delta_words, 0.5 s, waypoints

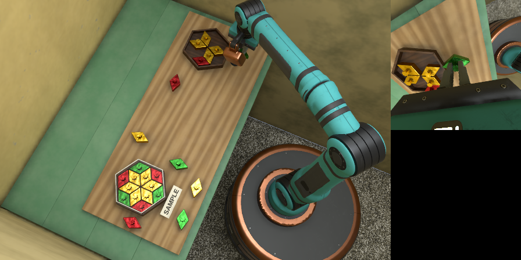R 197 1310 797, 0 100 0, 83 0 -56, 13. Camera 1403, 2 94 34, 100 -2 0

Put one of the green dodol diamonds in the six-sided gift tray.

R left 140 up 17 away 24 cw 34 close 3
